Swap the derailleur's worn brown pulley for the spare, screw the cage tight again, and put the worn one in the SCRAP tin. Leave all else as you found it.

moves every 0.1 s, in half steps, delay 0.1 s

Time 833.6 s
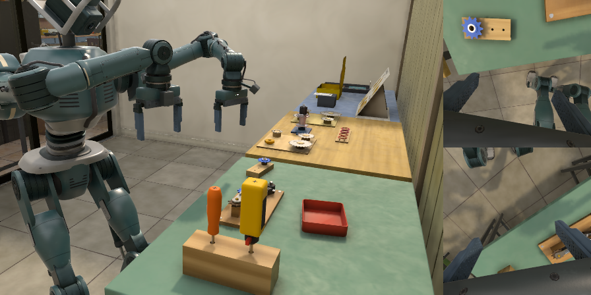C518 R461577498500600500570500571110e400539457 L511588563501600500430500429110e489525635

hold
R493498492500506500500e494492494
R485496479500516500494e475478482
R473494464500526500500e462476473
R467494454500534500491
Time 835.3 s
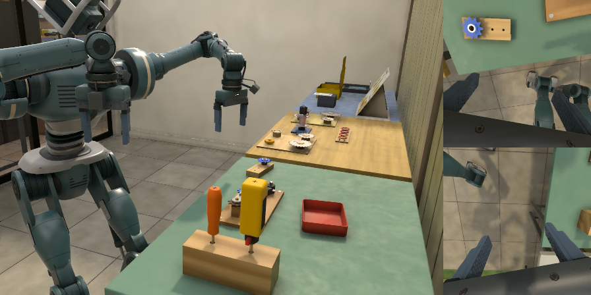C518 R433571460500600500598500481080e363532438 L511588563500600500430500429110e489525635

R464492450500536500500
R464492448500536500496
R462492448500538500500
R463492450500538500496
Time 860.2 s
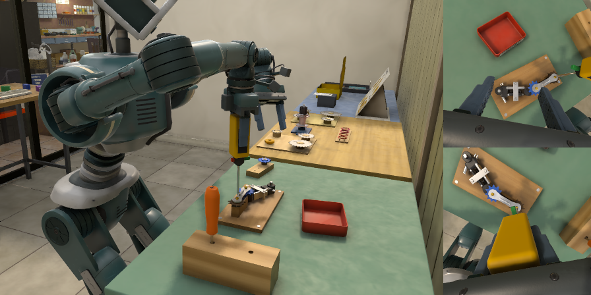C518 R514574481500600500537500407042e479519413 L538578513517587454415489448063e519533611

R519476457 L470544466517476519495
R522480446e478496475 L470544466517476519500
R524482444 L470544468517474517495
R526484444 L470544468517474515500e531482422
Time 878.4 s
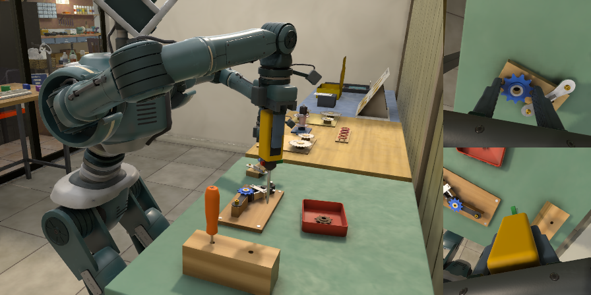C518 R529565447500600500536500407042e470521402 L543622575500600500471500404046e496549632

L500500500
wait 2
L498478494
L495456482
L487454453500502500500
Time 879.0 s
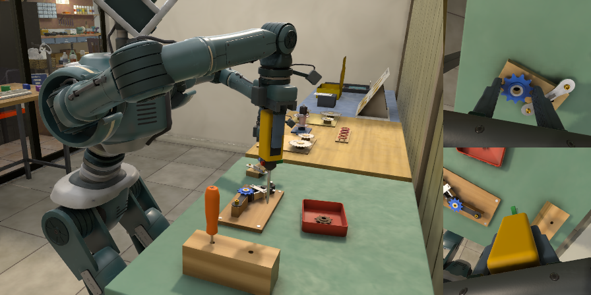C518 R529565447500600500536500407042e470521402 L542619574500600500471500404046e496549632

L477462425e546476471
L472476410500502500500e561474460
L467490404500502500500e570474445
L467498402500504502500e574476437
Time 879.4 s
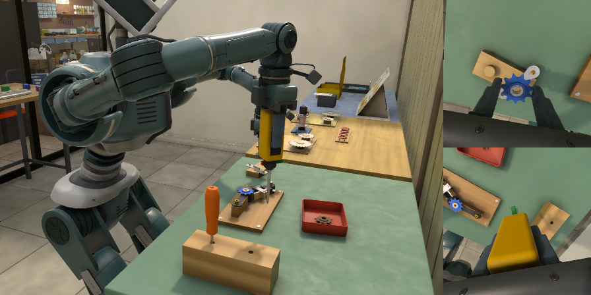C518 R529565447500600500536500407042e470521401 L537612557500600500470500405046e509544623

L469498402e573478427
L469498402498502500500e569480419
L469498402498502500500e564484411
L469498402498504500500e558486408
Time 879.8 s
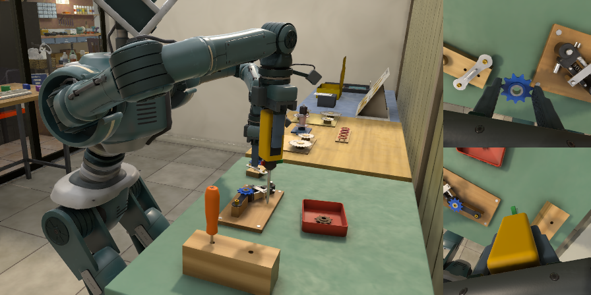C518 R529565447500600500536500407042e470521402 L531611536500600500468501405046e525539605

L469500402e551490398
L471498402500502500500e545492397
L471498402500502500500e535490393
L469500402
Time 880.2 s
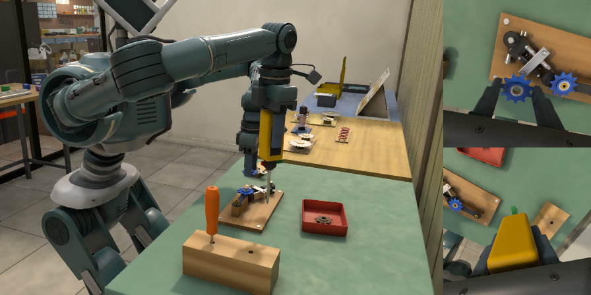C518 R529565447500600500536500407042e470521402 L524611513500600501466501406046e535537582

L469498402498504500500
L471500404
L472504408
L477512423500502500500
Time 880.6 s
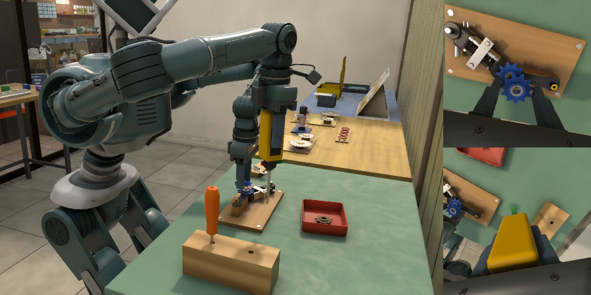C518 R529565447500600500536500407042e470521402 L518611492500600500464500407046e537538559

L482516445e496508440
L492512472e496500468
L497504492e500500494
L500500500
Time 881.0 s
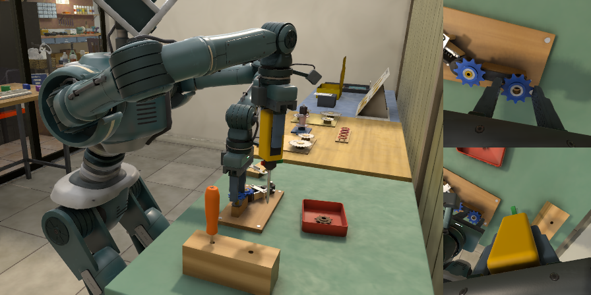C518 R529565447500600500536500407042e470521402 L514614482500600500463500407046e536539550

hold
hold
L500504500
L500508500
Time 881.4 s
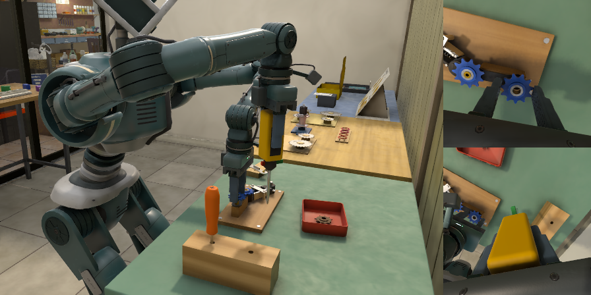C518 R529565447500600500536500407042e470521402 L514614482500600500463500407046e536539550

L500508500
L500506500
L500508500
L500508500
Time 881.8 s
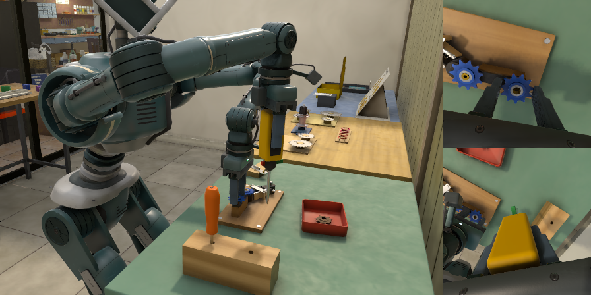C518 R529565447500600500536500407042e470521402 L514616482500600500463500407046e536540550

hold
L500502500
hold
hold
L500504500
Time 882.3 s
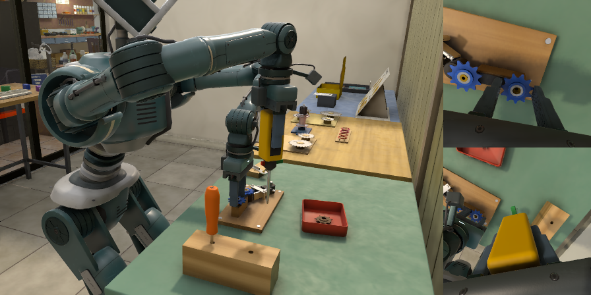C518 R529565447500600500536500407042e470521402 L515616482500600500463500407046e536541550

L500508500
L500508500
L500504500498500500510
L500502500498500500508
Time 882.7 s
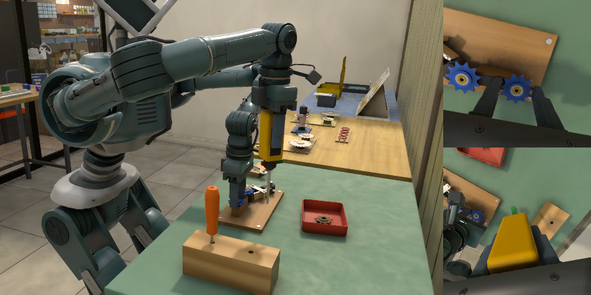C518 R529565447500600500536500407042e470521402 L515618482500600500463500407046e537542550

L500500500
hold
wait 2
L500478504
L503460514502496500497
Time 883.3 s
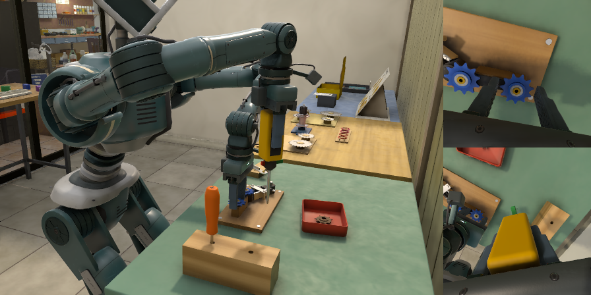C518 R529565447500600500536500407042e470521402 L515618482500600500463500407054e537541551

L511464545502484500500
L519478577500474500500e504480582
L522492593500468500500e499482596
L523502597500466500497
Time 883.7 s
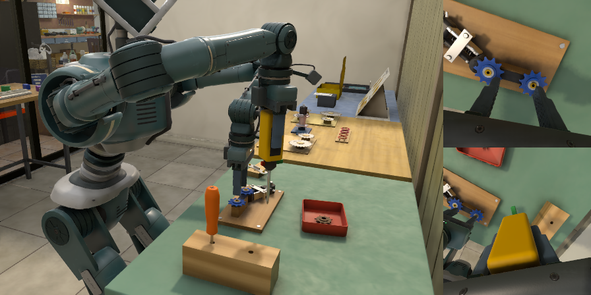C518 R529565447500600500536500407042e470521402 L518611494500600500476500403051e537536566

L523508597500466500500
L525510597500466500500
L525510597502466500500
L525510597502468500497e463504601
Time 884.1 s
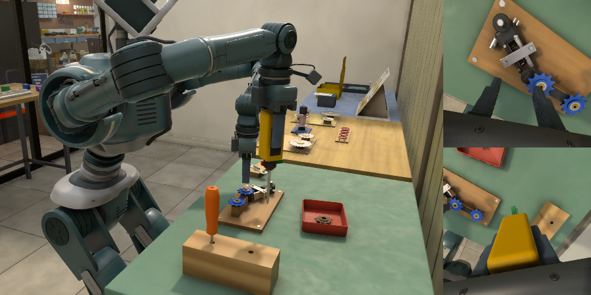C518 R529565447500600500536500407042e470522402 L523613515500600499503499400048e532538590

L525508597502468500500
L525508595500466500500
L525510595500466500500
L523510597502466500496
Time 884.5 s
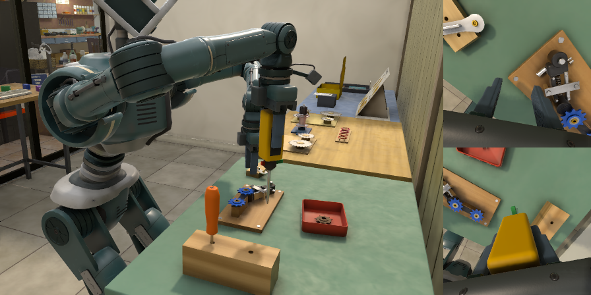C518 R529565447500600500536500407042e470521402 L528615536500600499528499404045e520541612

L523510597502466500500
L524508591500468500500
L521508577500474500500
L516506559502480500500
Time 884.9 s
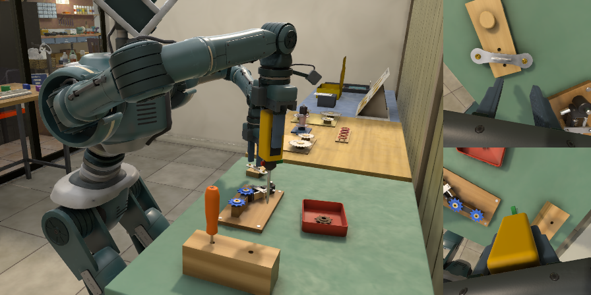C518 R529565447500600500536500407042e470521402 L533617557500600499551499414041e505547627

L508502532502488500500
L503500510
hold
hold
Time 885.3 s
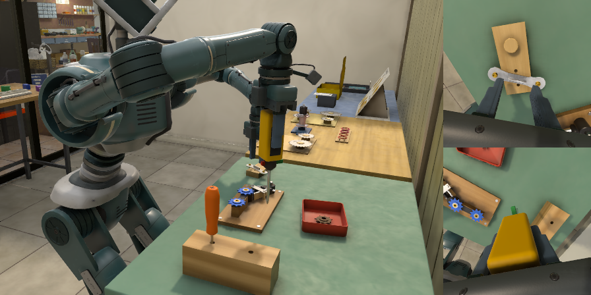C518 R529565447500600500536500407042e470521402 L535617563500600500557500418041e501548629

L500516500
L502532500
L502534500
L500526500
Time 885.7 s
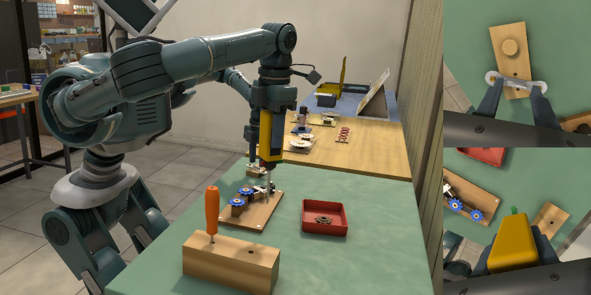C518 R529565447500600500536500407042e470521402 L535622563500600500557500418041e503548628

L498514500
hold
hold
L500498502500500500495
Le498492498
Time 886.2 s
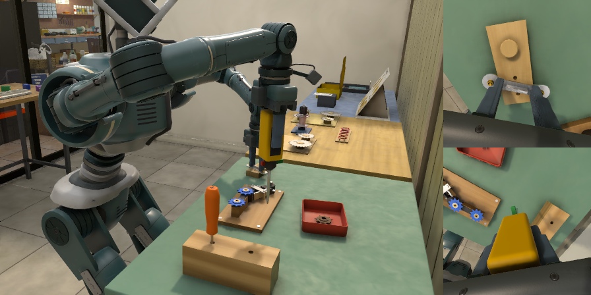C518 R529565447500600500536500407042e470521402 L535624563500600500557500418041e503549628

L500500500500500500495
hold
L500502500500500500495
hold
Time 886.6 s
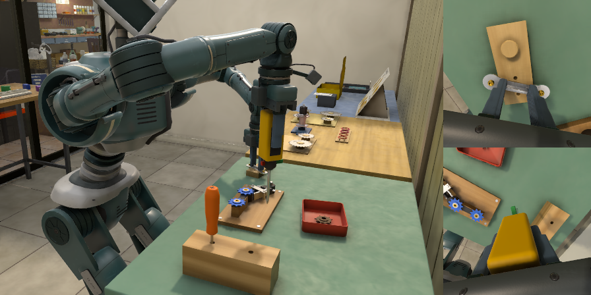C518 R529565447500600500536500407042e470521401 L535624563500600500557500418032e503548628

L500500500500500500495
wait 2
L500486500
L500470496500502500500
L494456478500508500500
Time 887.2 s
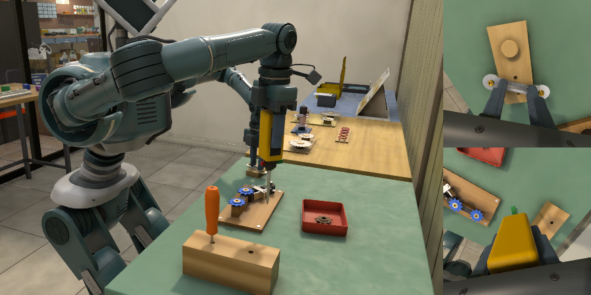C518 R529565447500600500536500407042e470521401 L535622563500600500557500418031e503547628

L489450457500518500500
L483458433500526500500
L478470417500532500500
L478482409500536500500e571468429
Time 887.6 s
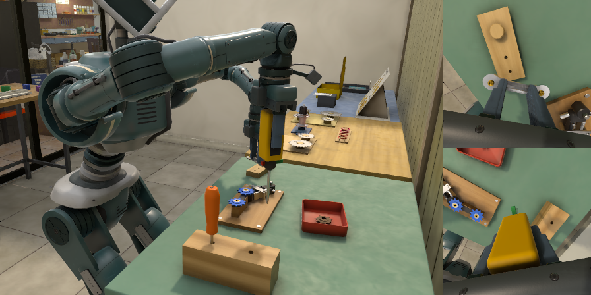C518 R529565447500600500536500407042e470521402 L532613552500600500543500410031e512543620

L478488407500536500500e569466423
L478490407498536500500
L478492409498536500500
L478492409500536502500
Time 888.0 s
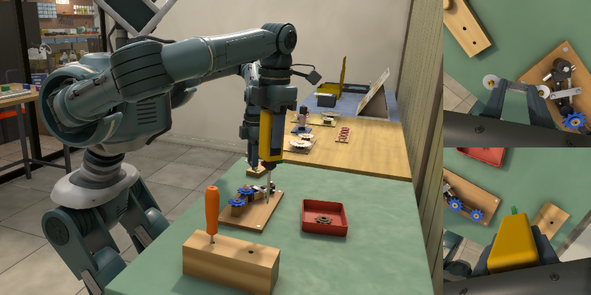C518 R529565447500600500536500407042e470521402 L528610531501600500517500401031e527537602

L478490409500534500500
L478490409498534500500e533486403
L478492409498536500500e525486402
L480492409500536500500e519490402
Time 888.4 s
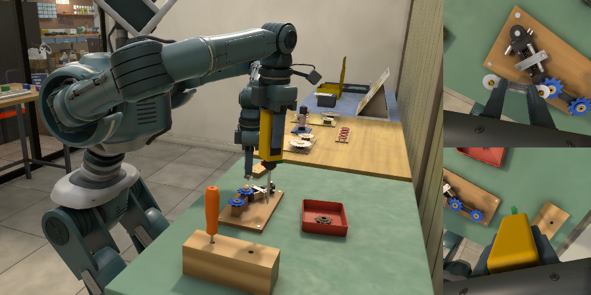C518 R529565447500600500536500407042e470521402 L523608511500600500490500401031e535534580

L480494411500534500500e514498407
L481498425498528500500e507502421
L486502445498522500500
L494502470
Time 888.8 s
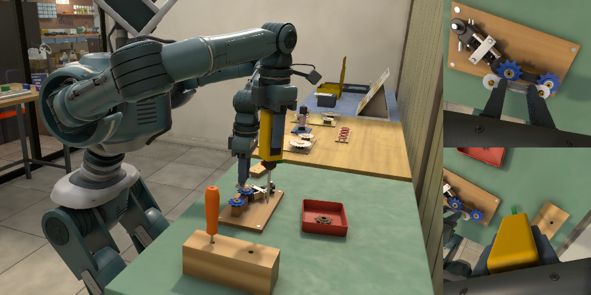C518 R529565447500600500536500407042e470521402 L518607493500600500467500406031e537534562

hold
hold
hold
hold
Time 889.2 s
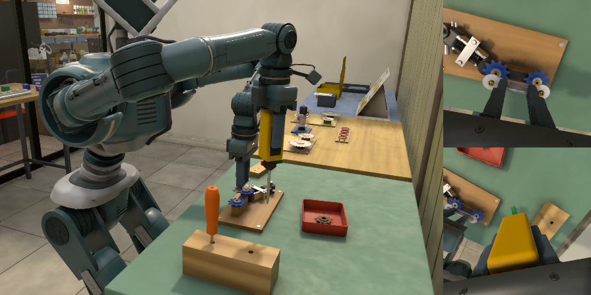C518 R529565447500600500536500407042e470521402 L518607491500600500464500407031e537535561

hold
L500512500500502500500
L500522500
L500522500
L500516500
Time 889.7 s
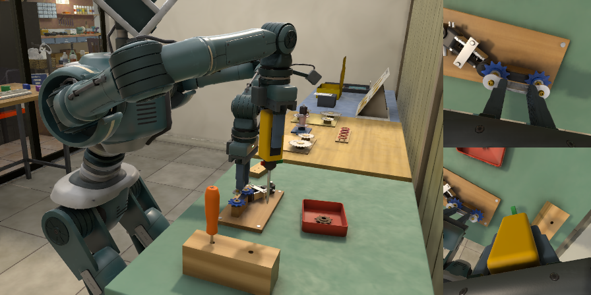C518 R529565447500600500536500407042e470521402 L518610490500600500463500407031e537537561

L500510500
L500506500
L500506500
L500506500
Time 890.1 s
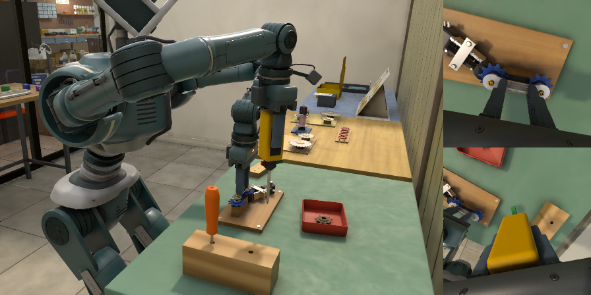C518 R529565447500600500536500407042e470521402 L518612490500600500463500407031e537538560

L500504500
L500502500
hold
hold
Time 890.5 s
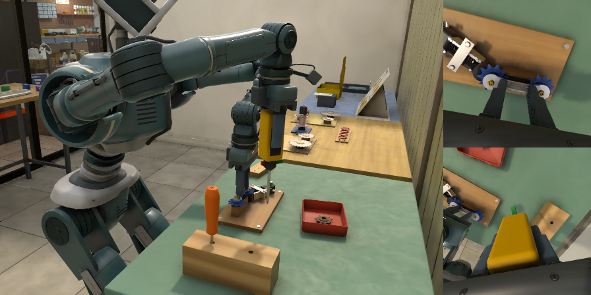C518 R529565447500600500536500407042e470521402 L518613490500600500463500407031e537538560

L498504500
L498508500
L500508500
L500504500500500500510
L500502500500500500506
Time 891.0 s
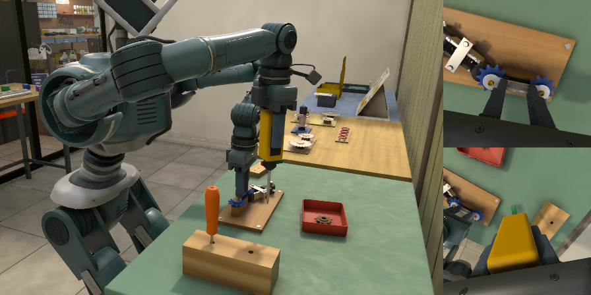C518 R529565447500600500536500407042e470521402 L518615490500600500463500407031e537539560

hold
hold
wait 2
R507502518502500500500 L504476504498504498500
R516506535506500502500 L509452507494508496507
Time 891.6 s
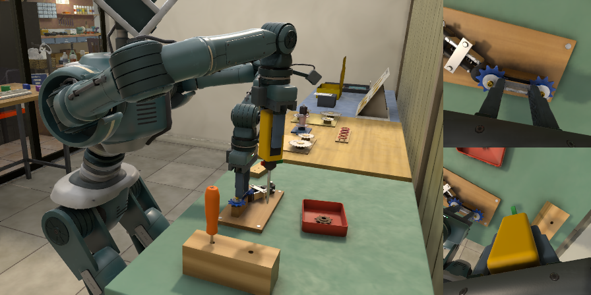C518 R529565447500600501536501407042e470521402 L518614491500600500463500407037e537538561

R519508547508500503500 L519444515488516495500
R522508551510502503500 L530448522483524493507e493476567
R526508556512502503500 L536456524479528489500e489484577
R528510560512500503500 L536460524479528489506e485490577
